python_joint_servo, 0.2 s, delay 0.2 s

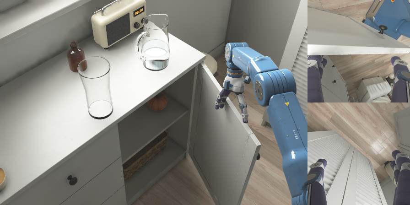R joints 134 0 56 0 -77 -90, 660 -225 942, 0 0 -100, 0 100 0, 126, tips 0 -75 146, 12 74 147, -12 74 147. L joints 113 11 49 -8 -88 23, 588 332 782, -42 0 -91, -79 -50 37, 126, tips 0 75 145, 12 -74 147, -12 -74 146. Torso joints 559. Camera -360 626 1879, 67 0 -74, 0 -100 0
right.servo_j([2.345, 0.000, 0.982, 0.000, -1.347, -1.570])
right.gripper.move(0.126)
right.move_thumb(0.000, -0.075, 0.146)
right.move_index(0.012, 0.074, 0.147)
right.move_middle(-0.012, 0.074, 0.147)
left.servo_j([1.978, 0.194, 0.853, -0.142, -1.534, 0.395])
left.gripper.move(0.126)
left.move_thumb(0.000, 0.075, 0.145)
left.move_index(0.012, -0.074, 0.147)
left.move_middle(-0.012, -0.074, 0.146)
torso.move(0.559)

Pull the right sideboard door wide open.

right.servo_j([2.344, -0.001, 0.981, 0.000, -1.347, -1.570])
left.servo_j([1.925, 0.081, 0.776, -0.180, -1.526, 0.353])
left.move_middle(-0.012, -0.074, 0.147)
